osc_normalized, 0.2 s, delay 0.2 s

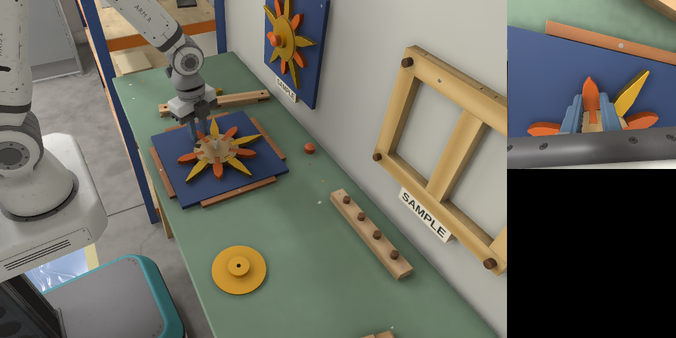R 451 -15 30, 5 1 -100, 97 23 5, 21. Camera 192 -730 639, 36 61 -70, 86 -51 0

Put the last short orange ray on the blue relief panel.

[0.000, 0.000, -0.002, 0.000, 0.000, 0.000, 0.36]
